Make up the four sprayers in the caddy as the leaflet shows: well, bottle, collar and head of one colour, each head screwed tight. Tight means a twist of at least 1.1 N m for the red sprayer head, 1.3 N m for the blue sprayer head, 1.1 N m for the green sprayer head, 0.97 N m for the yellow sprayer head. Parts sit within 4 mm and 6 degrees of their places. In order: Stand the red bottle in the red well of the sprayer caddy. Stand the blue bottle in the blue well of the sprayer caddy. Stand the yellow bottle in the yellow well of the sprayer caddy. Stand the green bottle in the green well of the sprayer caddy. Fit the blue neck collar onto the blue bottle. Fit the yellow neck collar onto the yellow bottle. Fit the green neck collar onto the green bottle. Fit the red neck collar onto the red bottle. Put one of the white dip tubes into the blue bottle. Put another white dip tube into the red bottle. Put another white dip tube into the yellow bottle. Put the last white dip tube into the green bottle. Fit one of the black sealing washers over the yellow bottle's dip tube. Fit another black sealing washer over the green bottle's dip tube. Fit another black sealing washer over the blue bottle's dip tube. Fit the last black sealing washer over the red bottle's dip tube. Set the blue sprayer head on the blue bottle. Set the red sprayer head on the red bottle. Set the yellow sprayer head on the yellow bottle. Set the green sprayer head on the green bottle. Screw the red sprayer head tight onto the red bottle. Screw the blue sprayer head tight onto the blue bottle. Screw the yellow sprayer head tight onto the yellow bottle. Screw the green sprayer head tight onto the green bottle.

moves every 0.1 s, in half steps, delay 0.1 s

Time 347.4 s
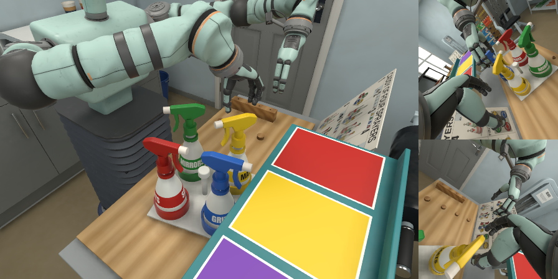C541 R519576373500600499585500553055t513506604i520573606m505573605e429544341 L547576398499600500532500595056t513495605i520427605m505427605e527555480

hold
hold
R503498508500500500500
hold
hold
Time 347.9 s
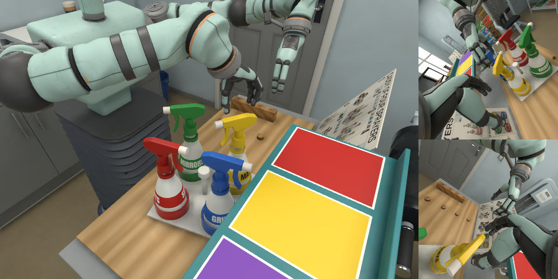C541 R518576372501600500585499553055t513506604i520573606m505573605e429544341 L546576397500600500532500595056t513495605i520427605m505427605e527555481

hold
hold
hold
R498504501500454500500 L492518506491478504500t500504500i500496500m500495500
R501508502498408501500 L486540507482456509500t500510500i500490500m500490500
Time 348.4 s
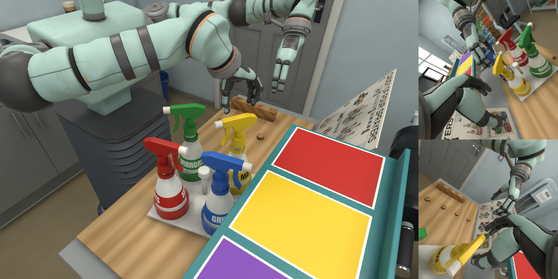C541 R518576372501600500582500558055t513506604i520573606m505573605e429544341 L545576397499600499530501595056t513495605i520427605m505427605e527555481

R505510504498394501500e590554567 L484556513481444518500t500514499i500489500m500485500
R505510504500400500500e596542594 L481564515480440528500t500512498i500491499m500488500
R499510503500438500500e566520574 L477568513478442536500i500494499
R493504504498478501500 L476566511479446540500t500503499i500495499m500497500
L473568510479450545500
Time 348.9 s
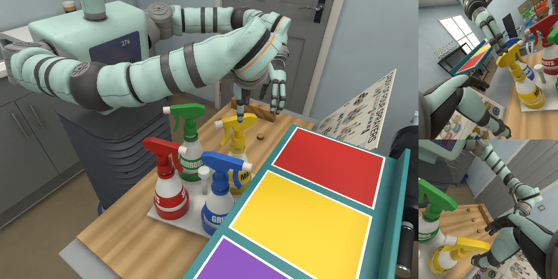C541 R520579372501600501519499598055t513506604i520573606m505573605e448555356 L541594399482595476474519595080t513510603i520413605m505411605e529566501

L475570509477454549500
L477570506474458551500
L477572506469460552500
L473570496465462552500
L467566483462462552500e452642508
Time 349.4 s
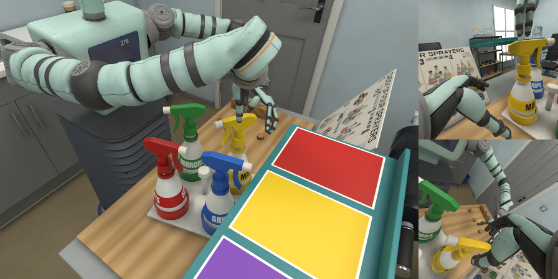C541 R519579372500600500518500598055t513506604i520573606m505573605e448555357 L534613399458570442430515569080t513511603i520411604m505410605e526581514

L463558469458462549500e422678487
R494498499 L464550457458462545500
L466542441469468533500
L467536428480478520500
L466528424489488509500
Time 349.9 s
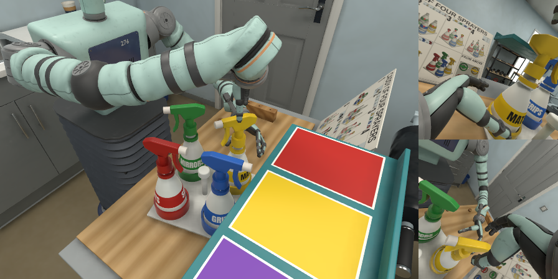C541 R519579372500600500518500598055t513506604i520573606m505573605e449555357 L525626387461528412409501541080t513511603i520411604m505410605e504623508

L470522429
L475516444
L483510463
L491504482
hold
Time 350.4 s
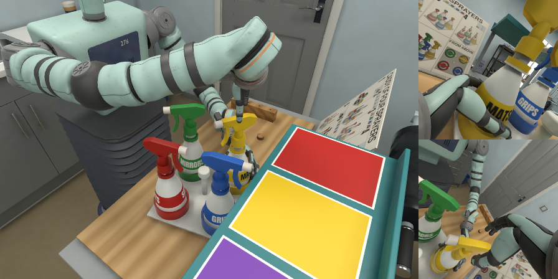C541 R519579372500600500518500598055t513506604i520573606m505573605e449555357 L519632372463524410407500538080t513511603i520411604m505410605e493632491

L497496499
hold
hold
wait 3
L499496503
hold
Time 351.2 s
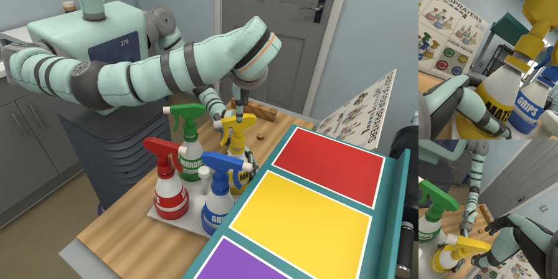C541 R519579372500600500518500598055t513506604i520573606m505573605e449555357 L519632372463524410407500538080t513511603i520411604m505410605e492632490

hold
L498498501
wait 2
R492508503 L494496494
R489518505 L491496489
R491518504
